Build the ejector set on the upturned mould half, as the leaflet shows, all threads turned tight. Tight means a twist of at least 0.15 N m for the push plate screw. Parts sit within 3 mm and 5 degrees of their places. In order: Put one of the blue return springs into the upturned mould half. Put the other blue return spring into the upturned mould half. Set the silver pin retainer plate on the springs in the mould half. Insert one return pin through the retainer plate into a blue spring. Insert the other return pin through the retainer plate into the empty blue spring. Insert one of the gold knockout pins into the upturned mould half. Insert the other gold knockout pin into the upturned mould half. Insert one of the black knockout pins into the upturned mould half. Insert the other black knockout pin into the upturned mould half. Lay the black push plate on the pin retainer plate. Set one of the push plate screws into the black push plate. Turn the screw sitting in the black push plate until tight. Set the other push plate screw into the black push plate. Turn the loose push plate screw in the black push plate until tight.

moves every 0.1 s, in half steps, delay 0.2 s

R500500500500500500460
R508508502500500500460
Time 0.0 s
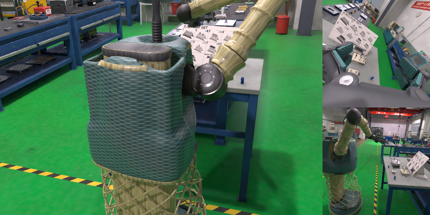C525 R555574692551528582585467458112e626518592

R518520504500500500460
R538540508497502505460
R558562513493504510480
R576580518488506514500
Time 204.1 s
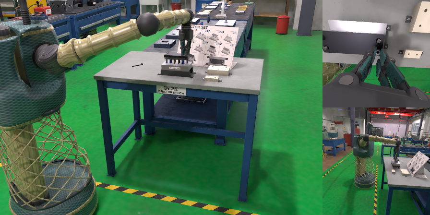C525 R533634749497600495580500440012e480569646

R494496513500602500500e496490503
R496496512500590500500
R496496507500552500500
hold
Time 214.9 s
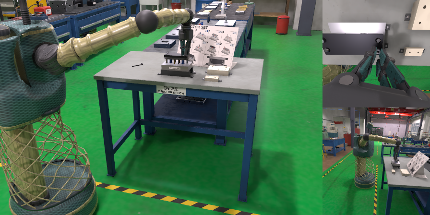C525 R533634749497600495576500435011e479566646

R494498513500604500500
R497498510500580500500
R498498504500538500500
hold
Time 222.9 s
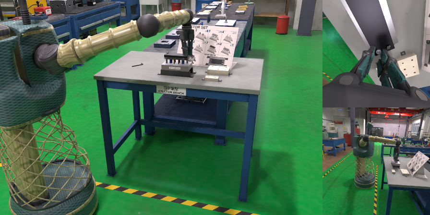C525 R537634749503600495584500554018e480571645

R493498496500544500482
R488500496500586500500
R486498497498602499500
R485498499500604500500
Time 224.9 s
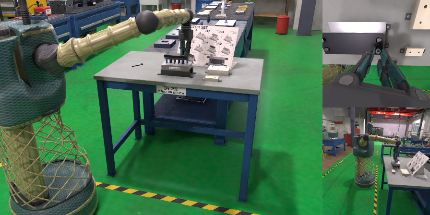C525 R533634749497600495587500451018e479568645

R511498501500398500500
R510500503500400500500
R507500504500432500500
R504498502500472500500
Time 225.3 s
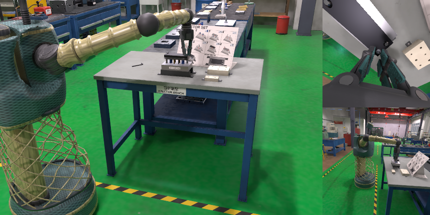C525 R536634748502600494593500536018e480571645

hold
hold
R491500500500544500482
R487500498500588500500
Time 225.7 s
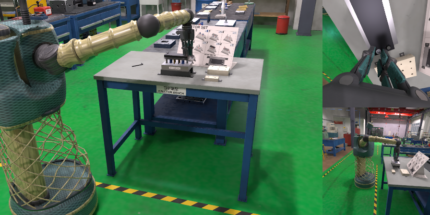C525 R537634749503600495583500555018e480571645

R486498497500602500500
R483498498500602500500
R484498501500602500500
R485498504500602500500
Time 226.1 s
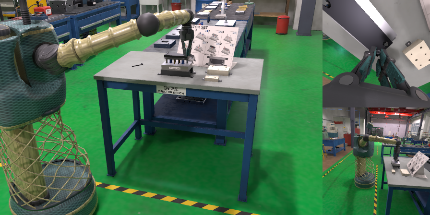C525 R536634748501600494600500507012e480569645

R486496506499604502500
R487496509499602502500e497492505
R488496510500600500500
R492496507500568500500
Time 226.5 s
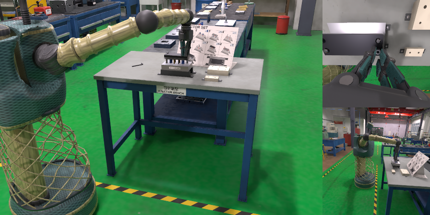C525 R533634750496600496569500428012e479566646

R495496502500528500500
hold
hold
R498496495499456502510
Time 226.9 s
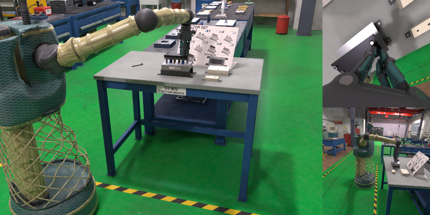C525 R532634751495600498536500407012e478565646

R503496490499412502506
R505496489500398500500
R508498493500396500500
R509502496500396500500
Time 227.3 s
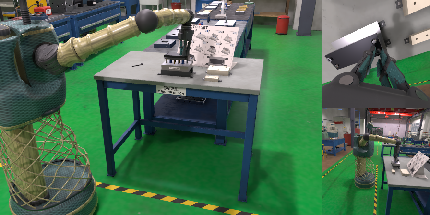C525 R532634750495600496562500422019e479566646

R510500498500398500500
R510498498500398500500
R511498501500398500500
R512500504500400500500
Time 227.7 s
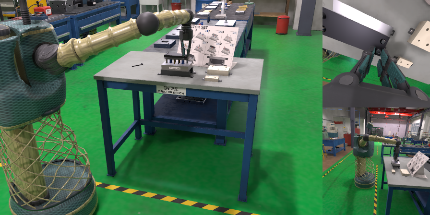C525 R535634748499600494599500488019e480569645

R507500504500432500500
R502498501501472498500
hold
hold
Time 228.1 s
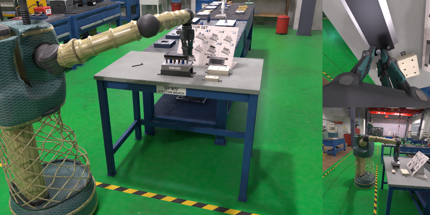C525 R537634749503600495585500553019e481572645

R493500501500544500482
R489500499500586500500
R487498498500602500500
R485498499499604502500
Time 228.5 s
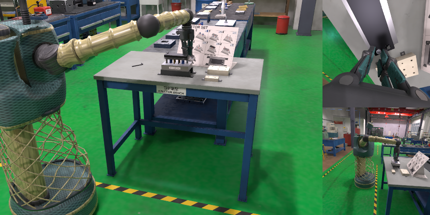C525 R537634749503600495590500544019e480571645

R484498501499602502500
R485498504500602500500
R486498506500602500500
R487498509499604502500
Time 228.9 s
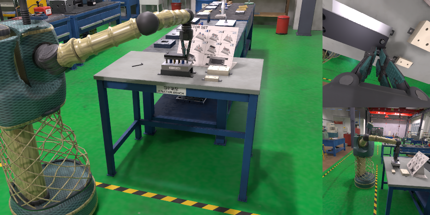C525 R534634749498600495595500469011e479568646

R488498510499600502500e497492505
R492498507500568500500
R495498502500528500500
hold
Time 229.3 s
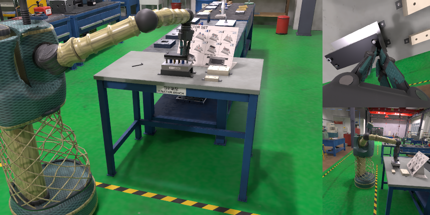C525 R532634750495600497547500412011e478565647

hold
R498498495499456502510
R503498490499412502507
R505498489500396500500
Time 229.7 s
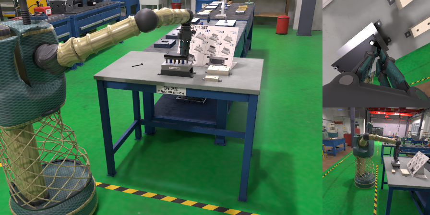C525 R532634751495600498535500406011e478565646

R508500493500396500500
R509500496500396500500
R510500498500398500500
R512498499498398499500
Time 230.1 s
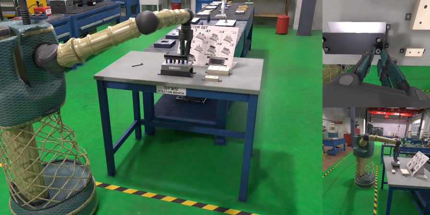C525 R534634749498600495592500461018e480569645

R511498501500398500500
R512500504500400500500
R507500504500432500500
R502498501500472500500
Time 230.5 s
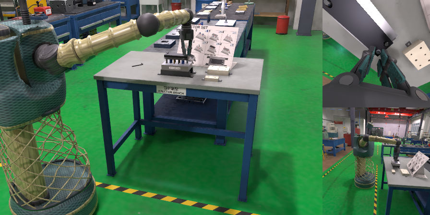C525 R536634749502600494596500527018e480571645

hold
hold
R494500499500544500482
R489500499500586500500
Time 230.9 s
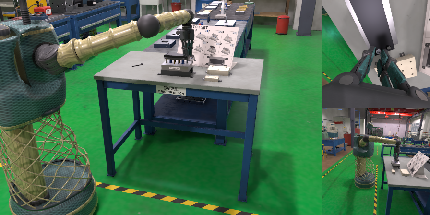C525 R537634749503600495584500555018e481572645

R485498499498602499500
R484498501498604499500
R485498504500602500500
R485498504500602500500
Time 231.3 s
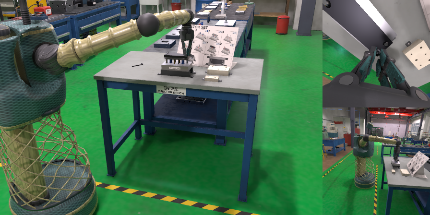C525 R536634748501600494600500507012e480570645

R486498506500602500500
R488498510500602500500e496492503
R490498511500600500500
R492498507500568500500
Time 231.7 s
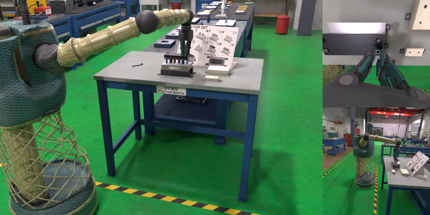C525 R533634750496600496570500428012e479566646

R496496503500528500500
hold
hold
R500496496500456500510
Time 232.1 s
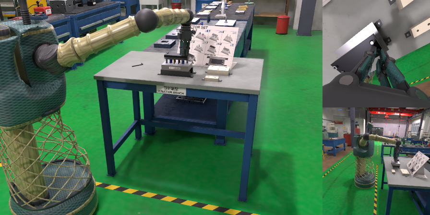C525 R532634751495600498536500407012e478565647

R503498490500414500506
R504498491500398500500
R508500493500396500500
R511500496500396500500
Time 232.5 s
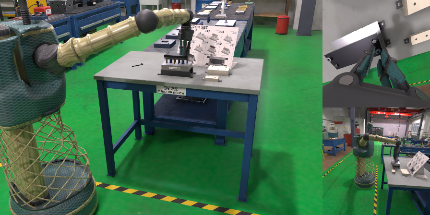C525 R532634750495600496563500422021e479566646

R511498496500398500500
R510498498500398500500
R511500501500398500500
R512500504498400499500
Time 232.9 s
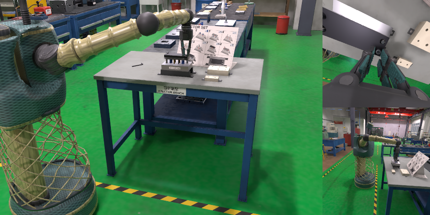C525 R535634748500600494599500489019e480569645

R507500504500432500500
R501498503500474500500
hold
hold
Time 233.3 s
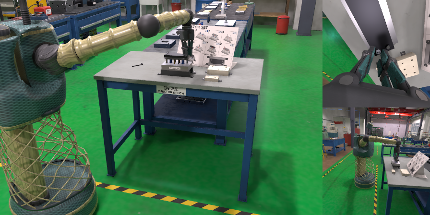C525 R537634749503600495585500553019e481572645

R494500499500542500482
R488498496500586500500
R486498497500602500500
R485498499500604500500
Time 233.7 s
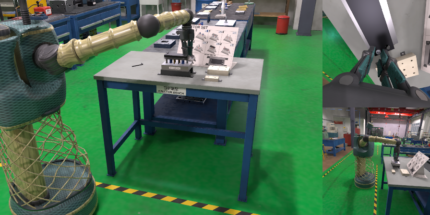C525 R537634749503600494590500544018e480571645

R484498501500602500500
R485498504500602500500
R486498506499602502500e498492504
R488498510499602502500
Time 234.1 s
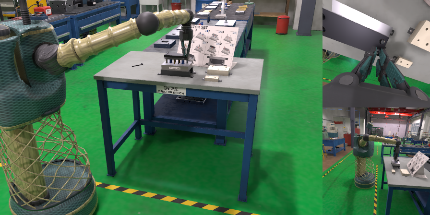C525 R534634749498600495592500460011e479567646

R490498511500600500500
R492498507500570500500
R496498503500528500500
hold
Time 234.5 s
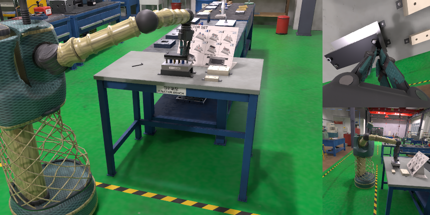C525 R532634751495600498541500409011e478565646

hold
R500498496500456500510
R503498490500414500507
R505498489500398500500
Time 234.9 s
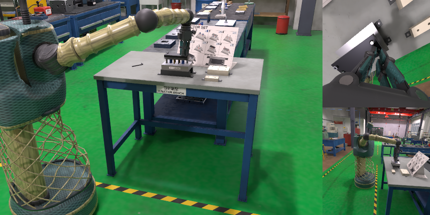C525 R532634751494600498536500407011e478565647

R508498493500396500500
R509500496500396500500
R510498498500398500500
R512498499498398499500
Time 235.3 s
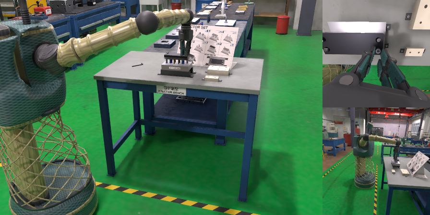C525 R533634749497600495588500452018e479568645

R513500502498396499500
R512500504500400500500
R507498504500434500500
R502498501500472500500
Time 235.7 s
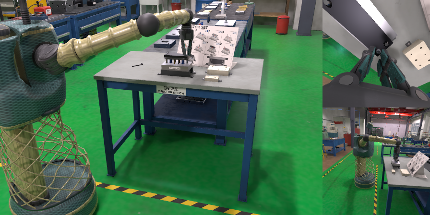C525 R536634749502600494596500527018e480571645

hold
hold
R492500498500544500482
R488500496500588500500
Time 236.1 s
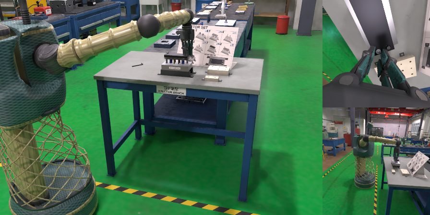C525 R537634749503600495583500555018e481572645

R486498497500602500500
R485496499500602500500
R484496501500604500500e496490503
R485496504500604500500e497494501
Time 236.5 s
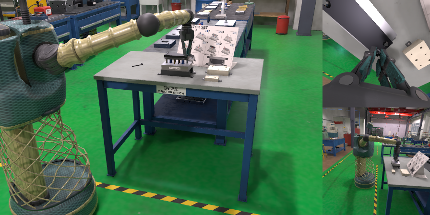C525 R535634748500600494600500498012e480569645

R486496506500602500500
R487496509500602500500
R488496510500600500500
R492496507499568502500
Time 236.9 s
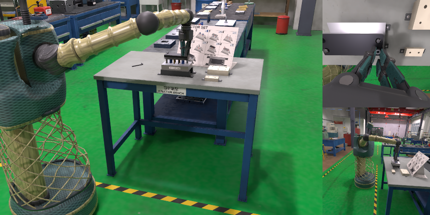C525 R533634749496600496576500435012e479568646

R495496502499528502500
R496496500500506500500
hold
R496496498500496500510
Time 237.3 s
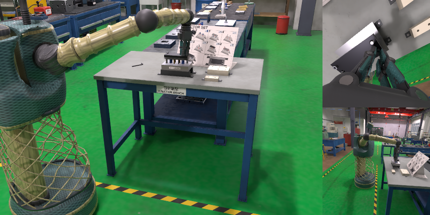C525 R532634751494600498536500407012e478566647

R498496495500464500506
R502496492500424500500
R506500492500402500500
R510500494500396500500
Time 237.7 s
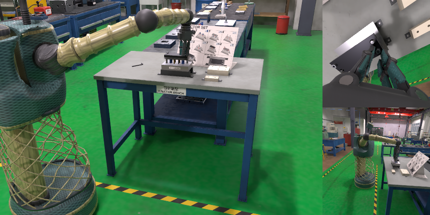C525 R532634750495600497545500411019e479566646

R510500494500398500500
R511498496500398500500
R510498498498398499500
R510500503498398499500
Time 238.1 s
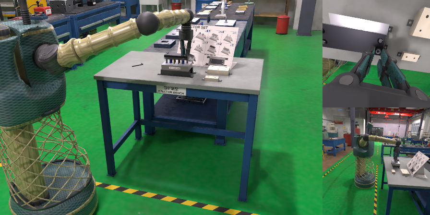C525 R534634749498600495594500466018e480569645

R512500504500398500500
R507498504500424500500
R502498501500464500500
hold
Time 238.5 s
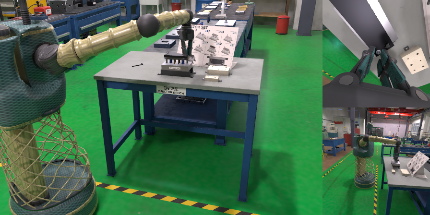C525 R537634749503600494591500541018e480571645

hold
R494500499500544500482
R490500497500588500500
R487498498500604500500
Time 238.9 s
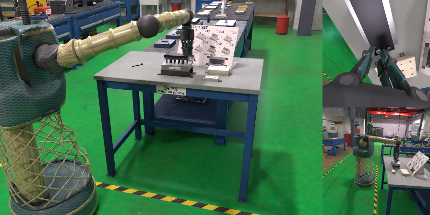C525 R537634749504600495584500555018e481572645

R484498501500602500500
R485496504500602500500
R487496505500602500500e498492504
R486496506500602500500
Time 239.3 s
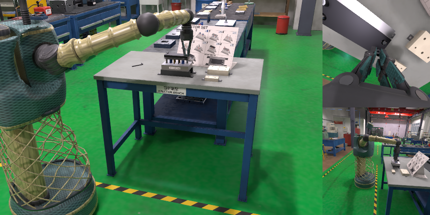C525 R535634748500600494599500488011e480569645

R489496508500602500500
R490496511500600500500
R494496508500570500500
R496496503500528500500
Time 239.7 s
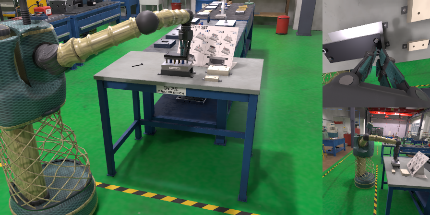C525 R533634750495600496563500422011e479567646

hold
hold
R500496496500456500510
R503496490500414500507
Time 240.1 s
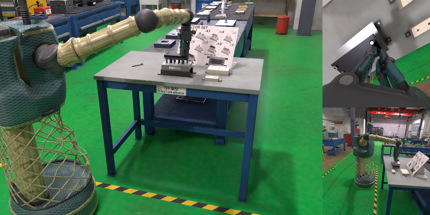C525 R532634751494600498536500407011e478565647

R507498490500398500500
R508502493500398500500
R509500496500398500500
R511498496500398500500
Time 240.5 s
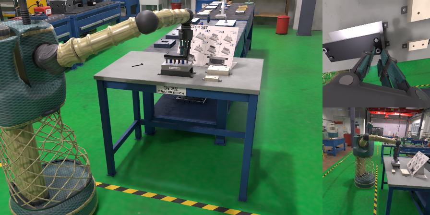C525 R533634749497600495583500444018e479568646

R512498499500398500500
R510500503500396500500
R512500504500400500500
R507498504500432500500
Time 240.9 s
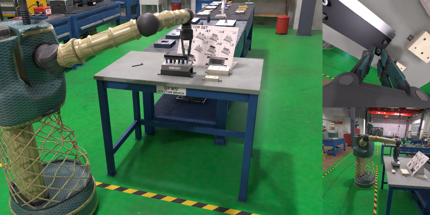C525 R535634748500600494600500508018e480570645

R502498501500474500500
hold
R497500501
hold
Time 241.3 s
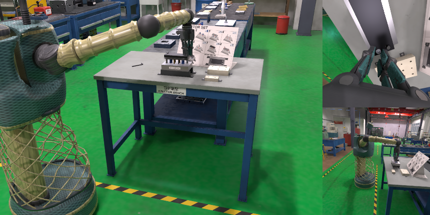C525 R537634749503600495584500554018e481572645

hold
R494498499498542499482
R490498497498586499500
R487498500500600500500
R485498499500602500500
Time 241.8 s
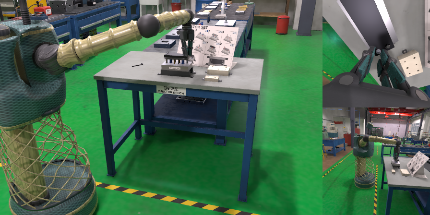C525 R536634749502600494597500526013e480571646

R484498501500604500500e498494499
R485498504500602500500
R486496506500602500500
R488496510500602500500
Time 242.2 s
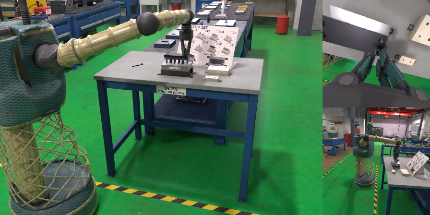C525 R534634749498600494592500460012e480569646

R492496512500600500500
R494496508500570500500
R499498497500480500500
hold
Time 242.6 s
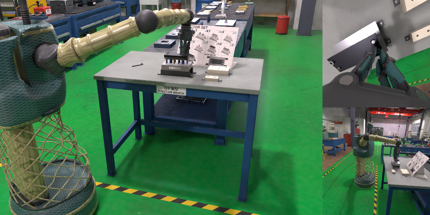C525 R532634751494600497542500409012e479566646

hold
hold
hold
R499500502500500500510
R499500502500500500507
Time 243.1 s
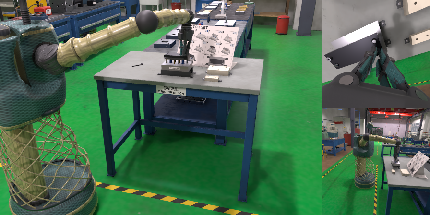C525 R532634750494600497555500417011e479567646

hold
R498498499
R498496499
R499490502
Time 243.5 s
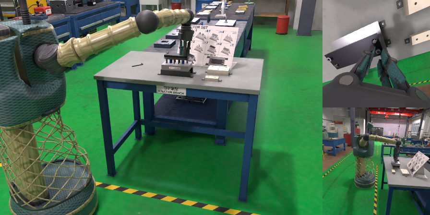C525 R532634750494600497555500417018e479567646

R501484503499506497500
R505488507500530496500
R508496511503548495500
R505500507503534495500
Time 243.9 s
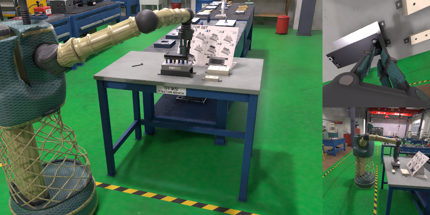C525 R532633750495600497554500416018e479566647

hold
R498498499500502500500
hold
R501500503500506500493
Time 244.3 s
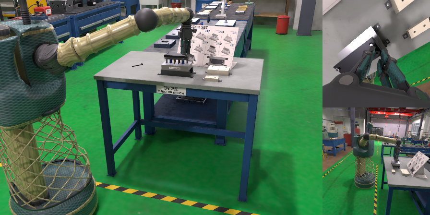C525 R534632752498600499533500406018e478565647

R505500503502530496500
R509500504501548494500
R505502503500534496500
R501508503
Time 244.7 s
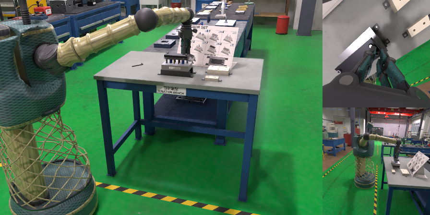C525 R534633752498600499523500403011e478564647

R500510500
R500508500
hold
R497500501501500498500
